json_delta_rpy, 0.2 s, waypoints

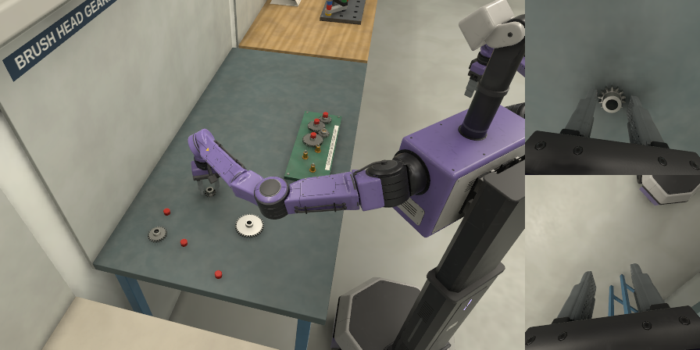R 363 -491 181, 0 0 -100, -9 100 0, 50. L 550 551 26, 0 0 -100, 33 94 0, 44. Base. Camera -385 858 1063, 62 -34 -71, -50 -87 -1

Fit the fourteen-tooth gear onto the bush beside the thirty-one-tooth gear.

{"right": {"position": {"x": 0.3, "y": -0.7, "z": 0.2}}, "left": {"position": {"x": 0.6, "y": -0.2, "z": -3.1}, "rotation": {"roll": 0.1, "pitch": -0.1, "yaw": 0.9}}}
